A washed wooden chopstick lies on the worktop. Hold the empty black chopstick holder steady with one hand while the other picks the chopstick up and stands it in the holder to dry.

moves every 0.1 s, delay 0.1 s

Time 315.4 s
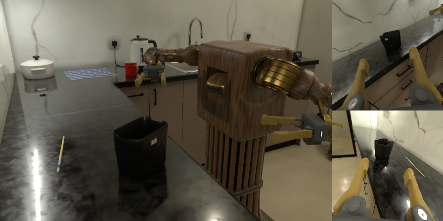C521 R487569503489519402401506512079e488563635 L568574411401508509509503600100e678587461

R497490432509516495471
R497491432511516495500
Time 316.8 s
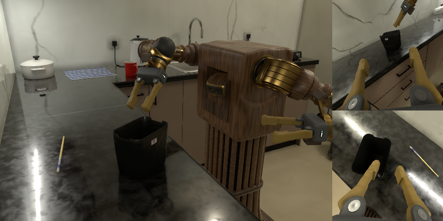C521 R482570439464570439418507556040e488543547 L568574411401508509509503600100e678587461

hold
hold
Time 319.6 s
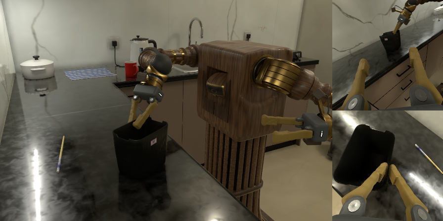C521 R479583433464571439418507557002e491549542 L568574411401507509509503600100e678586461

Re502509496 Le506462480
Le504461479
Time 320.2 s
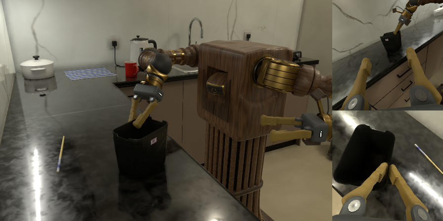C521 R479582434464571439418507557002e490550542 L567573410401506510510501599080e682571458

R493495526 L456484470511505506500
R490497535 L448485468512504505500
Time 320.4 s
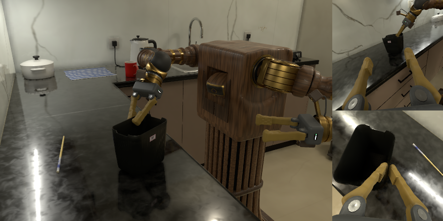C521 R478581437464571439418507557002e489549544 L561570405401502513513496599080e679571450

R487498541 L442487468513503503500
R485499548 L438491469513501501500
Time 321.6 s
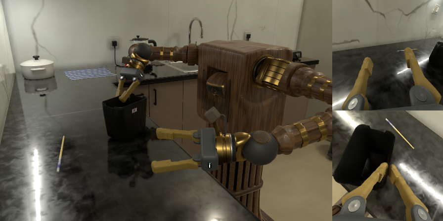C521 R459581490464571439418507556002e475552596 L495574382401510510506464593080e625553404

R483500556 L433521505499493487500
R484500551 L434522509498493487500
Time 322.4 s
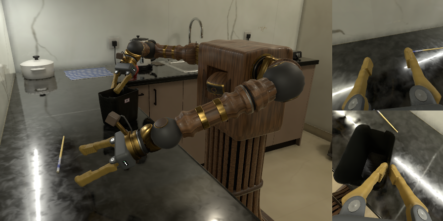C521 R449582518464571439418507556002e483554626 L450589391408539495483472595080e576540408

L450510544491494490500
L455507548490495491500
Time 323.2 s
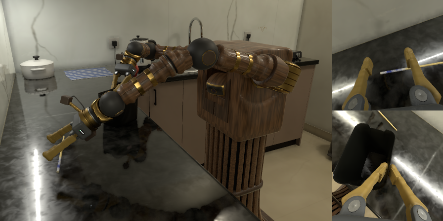C521 R449583519464571439418507557002e483555627 L418594423418553479473496596080e534531454

L493496540496500499500e483533545
L500498525e489529524
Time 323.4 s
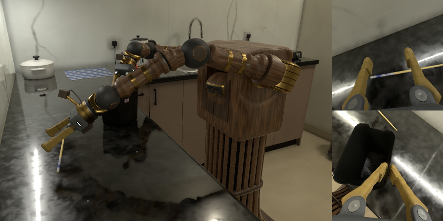C521 R449583519464571439418507557002e483555627 L414592432419554478473499596080e530533466

hold
hold
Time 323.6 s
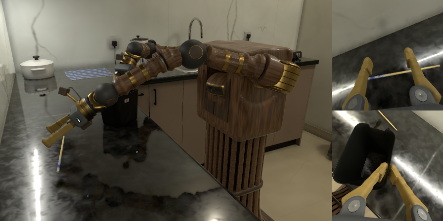C521 R449583519464571439418507557002e483555627 L413593437419554477473500596080e529534473

hold
hold
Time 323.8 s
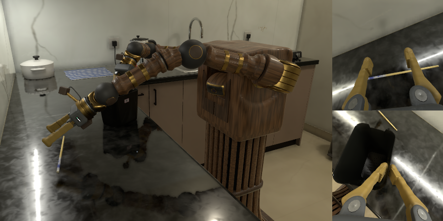C521 R449583519464571439418507557002e483555627 L413592437419554477473500596080e528534474

hold
hold
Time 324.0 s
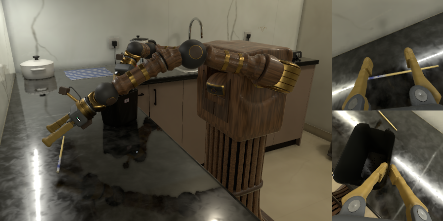C521 R449583519464571439418507557002e483555627 L413592437419554477473500596080e528534474

hold
L510499498
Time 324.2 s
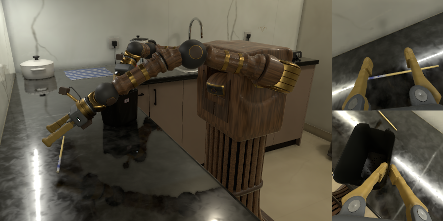C521 R449583519464571439418507557002e483555627 L413593437419554477473500596080e528534473

hold
hold
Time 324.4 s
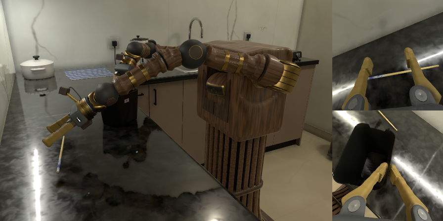C521 R449583519464571439418507557002e483555627 L413593437419554477473500596080e529534473

L510498497
hold
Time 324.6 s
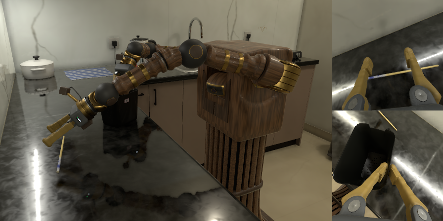C521 R449583519464571439418507557002e483555627 L413593437419554477473500596080e529534473

hold
L509511497
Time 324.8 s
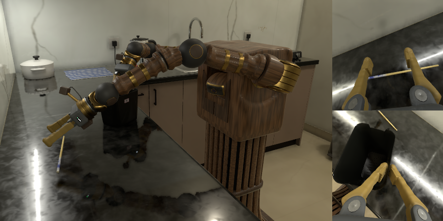C521 R449583519464571439418507557002e483555627 L413592437419554477473500596080e529534473

L509523498500499500500
L510533498
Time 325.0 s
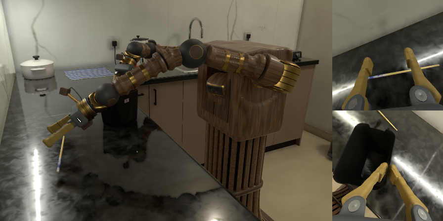C521 R449583519464571439418507557002e483555627 L413594437419554477473500596080e529534473

L510532498
L510527498
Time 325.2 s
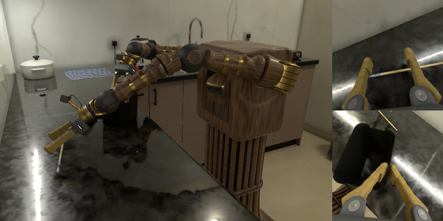C521 R449583519464571439418507557002e483555627 L413599437419554477473501596080e528537472

L511522497
L516514496500499501500
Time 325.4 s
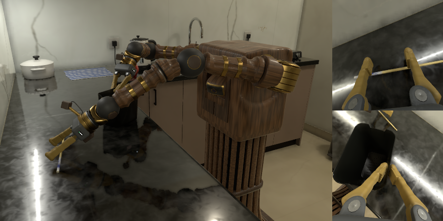C521 R449583519464571439418507557002e483555627 L413605437419554477472501596080e527541471

L522507499
L529503501500497501500
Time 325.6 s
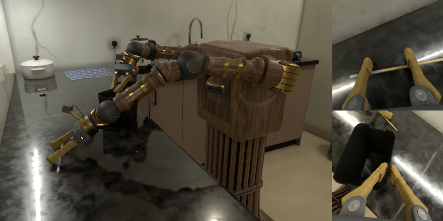C521 R449583519464571439418507557002e483555627 L414607437419554476472500596080e527543470

L533503504500495500500
L537502507500493499500
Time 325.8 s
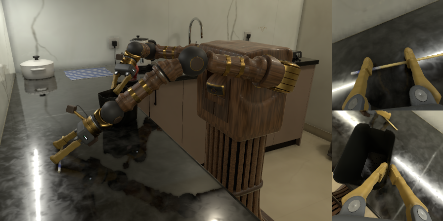C521 R449583519464571439418507557002e483555627 L417607437419553475471500596080e529539466

L540502509500491499500
L543502511500490499500e503486506
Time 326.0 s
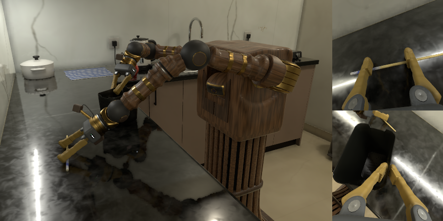C521 R449583519464571439418507557002e483555627 L422607439420553472467500594080e530534465

L543501512500489499500e503488505
L542501514500489499500e503492501
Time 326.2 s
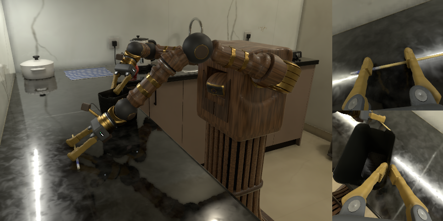C521 R449583519464571439418507557002e483555627 L428607441421552468462500593080e532528465

L540501516500489499500e502494503
L538501516500489499500e500496507
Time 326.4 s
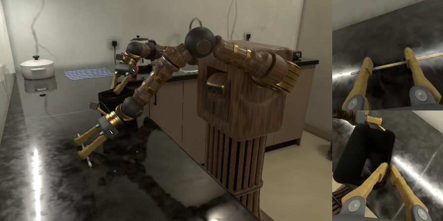C521 R449583519464571439418507557002e483555627 L434607444423552463457500590080e533524465

L536501517500489499500e499499506
L532501517500491499500e498503503
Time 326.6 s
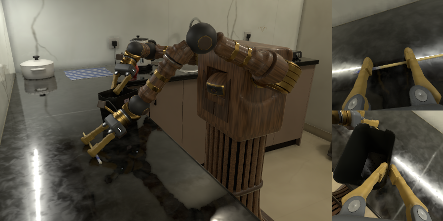C521 R449583519464571439418507557002e483555627 L440607446426552458451500587080e535521466

L528501515500492499500e498504502
L523501512501494498500
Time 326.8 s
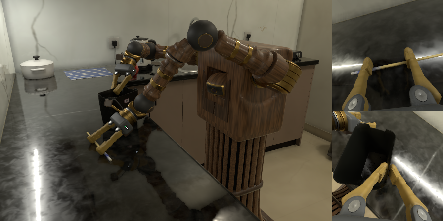C521 R449583519464571439418507557002e483555627 L444607449427552455447500585080e535519467

L518499510
L512492507500501497500
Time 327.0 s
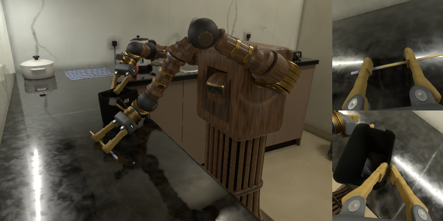C521 R449583519464571439418507557002e483555627 L448607451429552452444500583080e536518467

L507483504500506497500
L504479501499511496500
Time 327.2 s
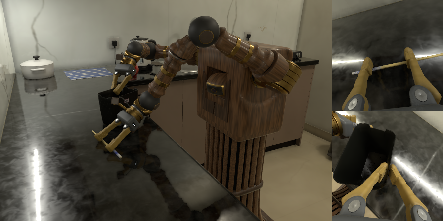C521 R449583519464571439418507557002e483555627 L450606452430553452444501583080e537517468

L503480499499515495500
L505482498499518493500
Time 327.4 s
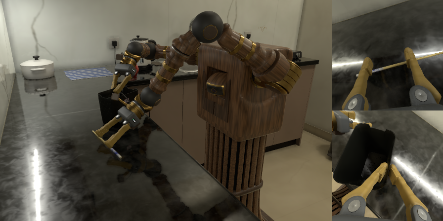C521 R449583519464571439418507557002e483555627 L450603452429554455448502585080e539513466

L506483496499521492500
L507484495499522492500
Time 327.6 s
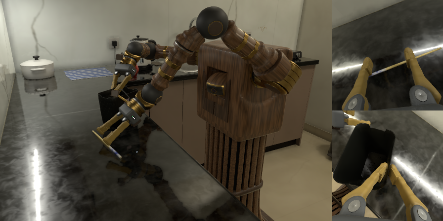C521 R449583519464571439418507557002e483555627 L451600452426557464459505591080e542510463

L508486493499523492460
L510488492499523492460
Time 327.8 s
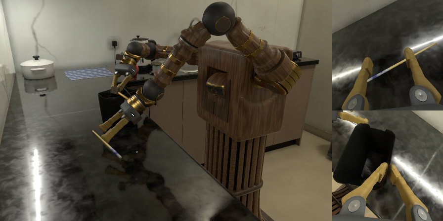C521 R449583519464571439418507557002e483555627 L451598451425560471469507595080e546507459

L511489492498523492460
L512491491499523492465
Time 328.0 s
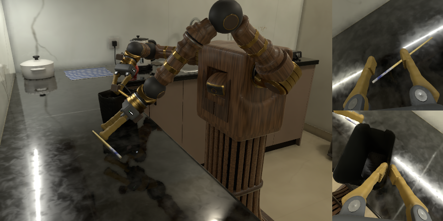C521 R449583519464571439418507557002e483555627 L453595450425564484486509599051e550505454

L512492491499522492500
L512494490499522492500
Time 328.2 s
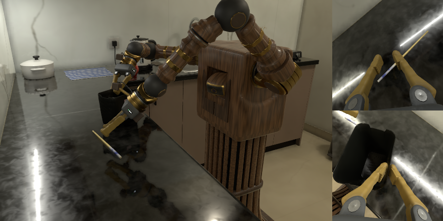C521 R449583519464571439418507557002e483555627 L454594449426567493500510600026e553504450

L512495489498522492500
L512497489498523492500
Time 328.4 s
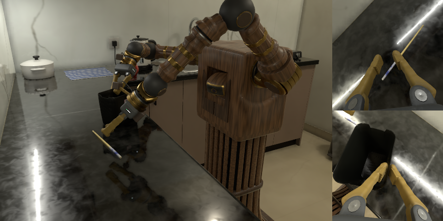C521 R449583519464571439418507557002e483555627 L456593447429571502513510599026e556503447

L513498489499523492500
L513500490499523492500
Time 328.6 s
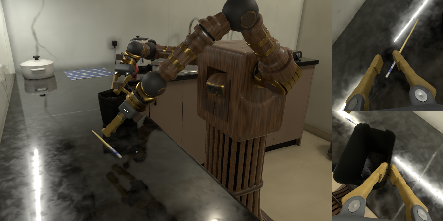C521 R449583519464571439418507557002e483555627 L458592445433574510526511596026e557503445

L513500491499523492500
L512501491499523492500e486525487
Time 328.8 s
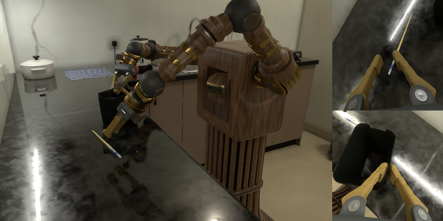C521 R449583519464571439418507557002e483555627 L460592443439577519540510591026e558504443

L512502492499522492500e483528488
L512503492499522492500
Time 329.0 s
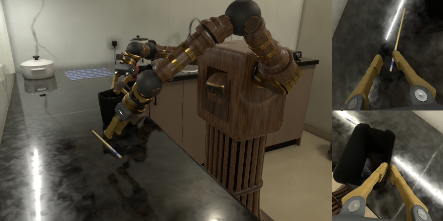C521 R449583519464571439418507557002e483555627 L461592442444579524549508587026e558505441

L511504494498522492500
L510504495498521493500
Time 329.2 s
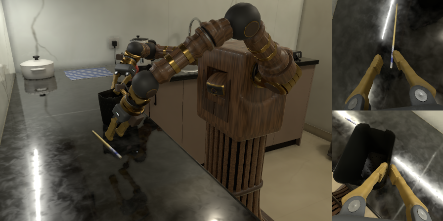C521 R449583519464571439418507557002e483555627 L463593441451582531560506580026e557508439

L508504497499519493500
L507503498499516494500
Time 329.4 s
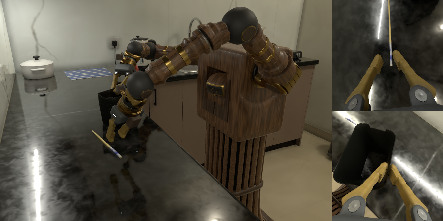C521 R449583519464571439418507557002e483555627 L464594440459584535570504571026e556511438

L506503499499513495500
hold
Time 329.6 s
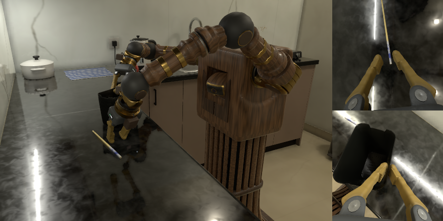C521 R449583519464571439418507557002e483555627 L465594439466586539577502564026e553513438

hold
L503500501500501500500
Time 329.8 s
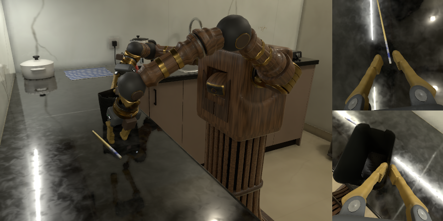C521 R449583519464571439418507557002e483555627 L465595439470587540581500559026e552515438

hold
hold
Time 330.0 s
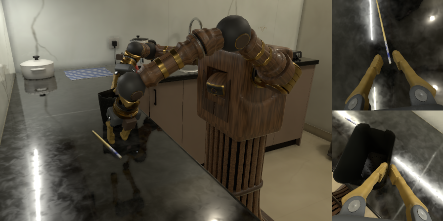C521 R449583519464571439418507557002e483555627 L465595439471587541581500558026e552515438

hold
hold
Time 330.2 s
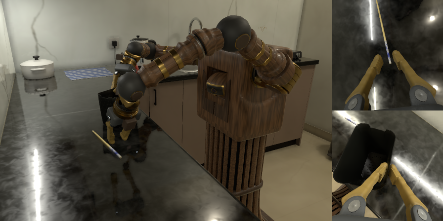C521 R449583519464571439418507557002e483555627 L465595439471587541582500558026e552515438

hold
L501499502
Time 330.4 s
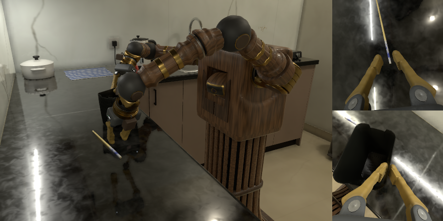C521 R449583519464571439418507557002e483555627 L465595439471587541581500558026e552515438

hold
hold
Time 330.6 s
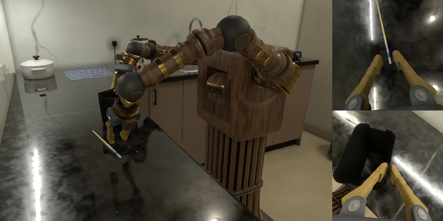C521 R449583519464571439418507557002e483555627 L465595439471587541581500558026e552515438

hold
hold
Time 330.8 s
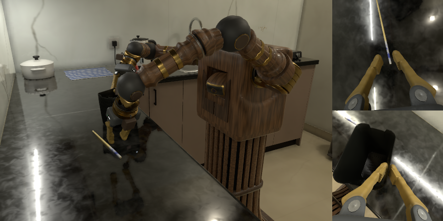C521 R449583519464571439418507557002e483555627 L465595439471587541581500558026e551515438

L500508502
L499517504500501500500
